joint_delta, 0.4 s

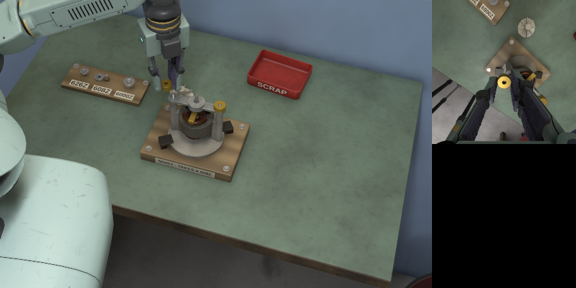R joints -29 110 68 99 65 106 -106, 636 -193 187, 0 -1 -100, 47 -88 0, 23. Torso joints 610. Base. Camera -308 -344 1166, 63 3 -78, 8 -100 3

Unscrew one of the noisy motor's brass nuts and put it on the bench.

R446483484550499504912495 B500500500
